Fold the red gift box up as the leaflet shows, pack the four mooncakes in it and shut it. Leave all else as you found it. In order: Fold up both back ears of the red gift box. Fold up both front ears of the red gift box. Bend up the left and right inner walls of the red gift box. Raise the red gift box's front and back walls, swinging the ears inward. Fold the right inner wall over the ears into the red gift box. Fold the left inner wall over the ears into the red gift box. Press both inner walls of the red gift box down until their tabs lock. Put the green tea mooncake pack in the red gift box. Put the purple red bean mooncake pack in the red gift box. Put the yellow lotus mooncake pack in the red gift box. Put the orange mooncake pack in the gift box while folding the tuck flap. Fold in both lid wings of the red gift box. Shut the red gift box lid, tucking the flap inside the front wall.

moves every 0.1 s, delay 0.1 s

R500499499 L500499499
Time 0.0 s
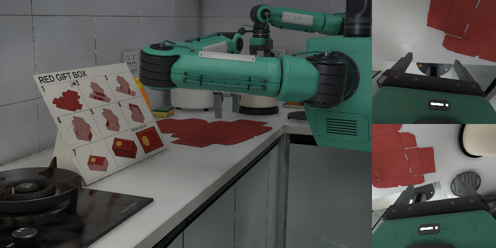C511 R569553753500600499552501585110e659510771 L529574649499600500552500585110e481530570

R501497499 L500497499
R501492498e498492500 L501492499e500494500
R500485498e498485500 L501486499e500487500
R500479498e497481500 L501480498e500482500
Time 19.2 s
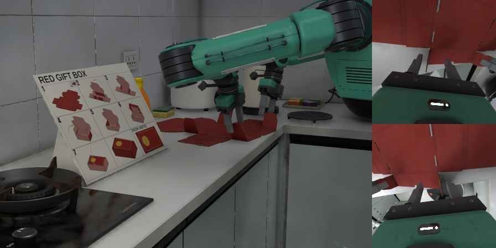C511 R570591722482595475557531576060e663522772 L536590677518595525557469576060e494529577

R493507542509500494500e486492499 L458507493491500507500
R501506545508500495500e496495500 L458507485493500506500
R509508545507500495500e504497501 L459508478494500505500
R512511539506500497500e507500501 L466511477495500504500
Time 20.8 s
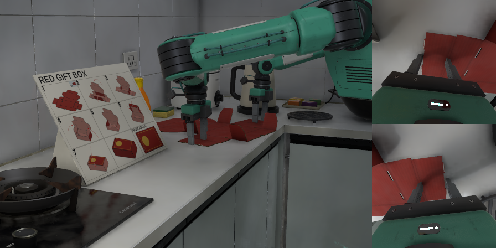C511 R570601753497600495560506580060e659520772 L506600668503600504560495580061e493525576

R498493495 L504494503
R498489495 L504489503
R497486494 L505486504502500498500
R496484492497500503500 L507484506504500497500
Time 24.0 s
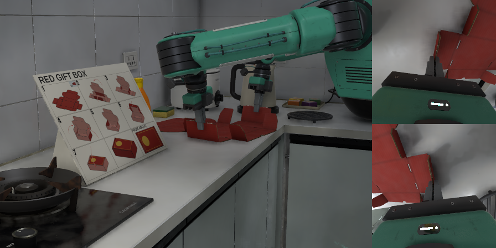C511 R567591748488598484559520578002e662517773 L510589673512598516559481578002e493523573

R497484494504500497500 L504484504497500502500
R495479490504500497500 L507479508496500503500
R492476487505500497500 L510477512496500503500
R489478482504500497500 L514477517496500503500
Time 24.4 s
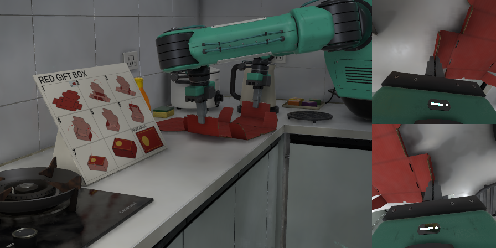C511 R565585746494599491560511579002e658514773 L511584675507599509560489580002e492520578

R486480479504500497500 L516479519496500503500
R483484475505499497500e465488492 L519484523495500504500
R482490474505499497500 L519490525495500504500
R483496475505500497500 L518496524495500504500e507495539
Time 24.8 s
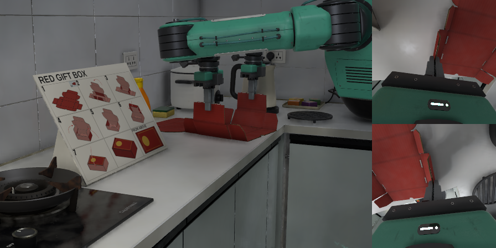C511 R560576738501600500560499580002e645508771 L517574683500600499560501580002e492515593

R485501477504500497500 L516500521496500504500e508496535
R489504483503500498500 L512503515498500502500e506499523
R494505489502500499500 L508504509499500501500
R498504495 L503503503500500501500
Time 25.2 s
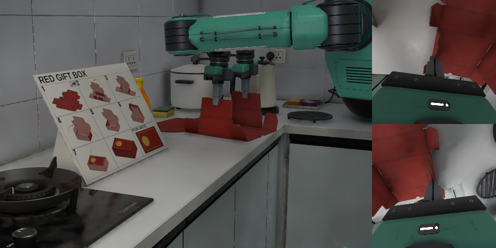C511 R553574730506600508560490579002e632506766 L523573691494600492560510580002e496512608

R501504499 L501503500
R507502508496500504500 L494502491505500497500
R514501517491500507500 L487501482509500494500
R517504521489500508500 L484503477511500492500
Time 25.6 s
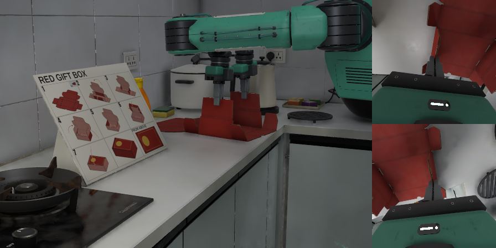C511 R553574730505600506560492580002e633506767 L523573691496600494560508580002e495513606

R517507521489500508500 L484506478512500492500
R515509519489500509500e540513509 L486508480511500492500
R512509516489500509500e535512506 L488509484511499492500
R508507509493500506500e521508503 L493506490507499494500
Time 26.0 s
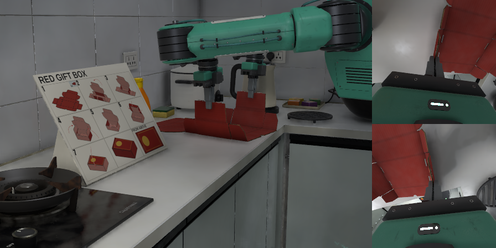C511 R560576739492599490560513579002e652511772 L516574682507599510560487579002e492517585

R503503503
hold
L501500500500500500500
hold
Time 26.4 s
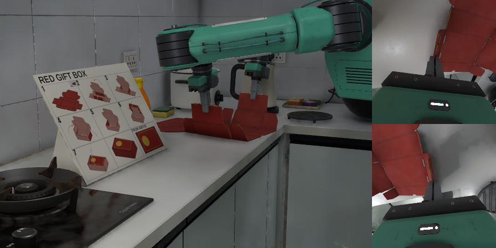C511 R562577742488598484559520578002e658512773 L514576679512598516559480578002e492519578

R500500498500500500536 L501500500500500500536
hold
hold
L501499499
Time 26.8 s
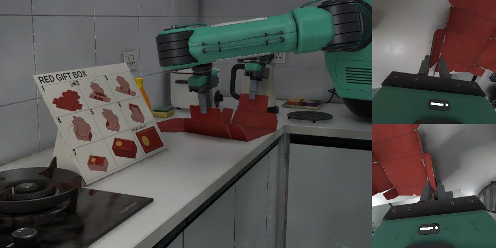C511 R562578742488598484559520578027e658512773 L514576679512598516559480578035e492519579

R503499499500500501500 L499499500500500499500
R512499491502500504500 L486499510497500494500
R523498483505500507500 L470498521492500489500
R529498480506500509500 L465498526490501487500
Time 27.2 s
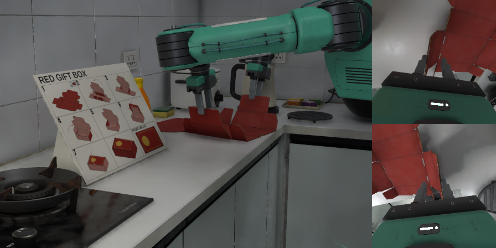C511 R564578740485598485558521578038e661513773 L511576681516598514558479579038e492520581

R530498480506500510500 L468499527491501487500e506500550
R525501481505501510500 L479505522494503486500
R518505481504502510500 L489511517496505485500
R511510481502504511500 L495515515496506484500
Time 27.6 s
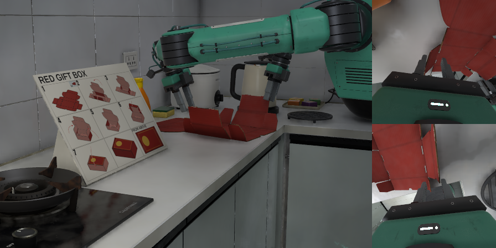C511 R576577732471596494556522580038e675514774 L498577693537593501556477580038e494521600

R507512483500505512500 L496515515497507484500
R505513484499504512500 L497515514497506485500
R505513484499504512500e513515496 L500515512497505486500
R502513487499504510500e507514496 L505516507498504490500
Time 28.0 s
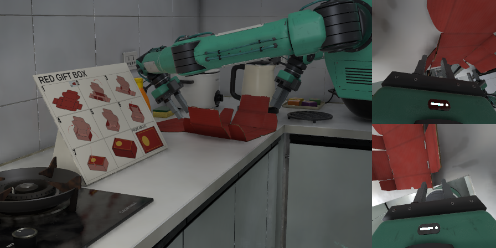C511 R580583724454589498556531577038e683520773 L496583700559580491556467576038e502527620

R498513491499502507500e501512497 L511517502499503494500
R494514494500501503500 L515520497
R491513497 L517518495
R494508498 L511512495
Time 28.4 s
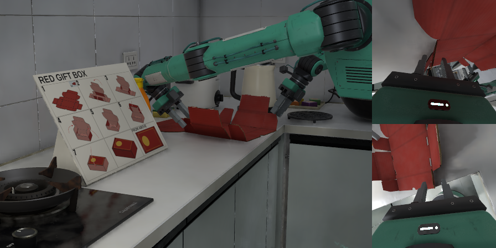C511 R579589720445584499556537574038e684525772 L500591702567573486556463574038e509532630

R498502499 L504503498500500500500
hold
hold
hold
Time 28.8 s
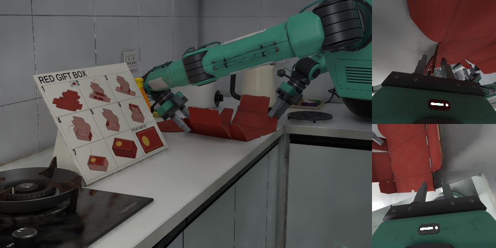C511 R577591720445584499556537574038e682527771 L503595701567573486556463574038e509534628

hold
L501498498
L501498497
hold
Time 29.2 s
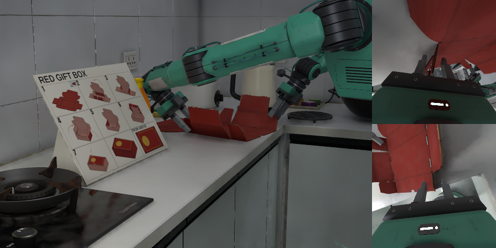C511 R577591720445584499556537574038e682527771 L503595701567573486556463574038e509534628

hold
hold
R500499498500500500462 L500499498500500500462
R501499497500501500500 L498499498500501500500
R501499497
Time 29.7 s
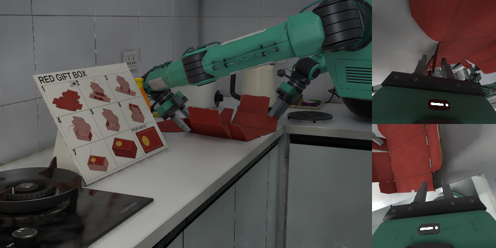C511 R577591720445584499556537574030e682527771 L503595701567573486556463574037e508534627

R500499498500500499500 L501498498500500501500
R498498499501500493500 L501498497500500508500
R495496499501500486500 L502497498499500515500
R493496499501499482500 L502497497499499518500
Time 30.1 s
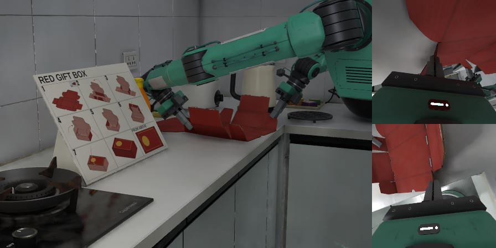C511 R577591720448586500558535574002e679526772 L503594701563576486558465574002e507534625

R493497500501499482500 L503497498500499518500
R493498500500498482500 L504497498501499517500e490486486
R493498501498498482500 L504497498502498517500
R492498502498498482500 L505497498503498518500
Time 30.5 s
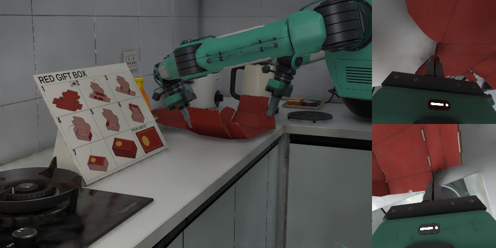C511 R574589719474596499563518576002e663521773 L504593700541590487563482576002e502528618

R491499502498498482500e463490495 L505497498503498518500
R491499502497497483500e465494493 L505497498503498517500
R491501503497497484500e468498492 L505498498504498516500
R491502504494498485500 L505498497507499516500
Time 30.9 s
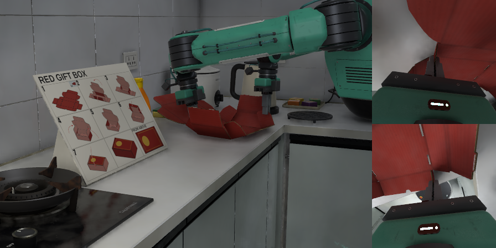C511 R571587720502600493562504579002e648517771 L506592700515599493562496579002e498523612

R492503506492500486500 L505498496509500515500
R492505507491501487500 L505499496510501513500
R491507507491501488500 L504499497509501513500
R489510509495501492500 L504499497509501513500
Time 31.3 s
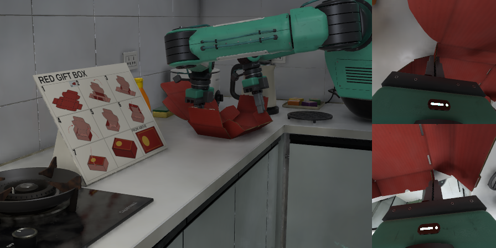C511 R567587722526595480560500580002e637518767 L507592699492600506560500580002e496520605

R487514510499501497500 L504500497509501512500e497496491
R487518511 L504501497508500513500
R489520510 L505500497508499513500
R491521508502501502500 L505500497507499512500
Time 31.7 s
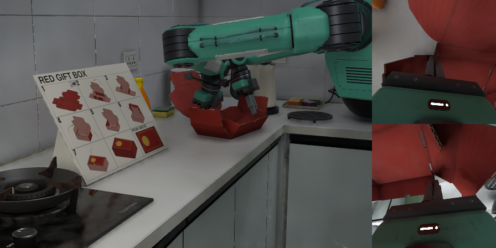C511 R562589726534590474560501580003e631521764 L509592698473594520560500580002e494519601

R493521506503501504500 L504501498507499512500
R497518504506500508500 L504501499507497513500
R499515502509500512500e511500505 L505501499507495514500
R501512501511500515500e516496508 L505501499508494514500
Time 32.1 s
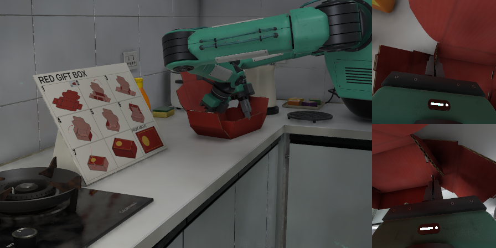C511 R557594729529593478561500579003e629523763 L510592697455584529556502583002e495522601

R502509500511500515500 L505502499509493514500
R503508499510500513500 L505502499510492515500
R503507499507500510500 L504502499509493514500e508514515
L502501500506496508500e505507510
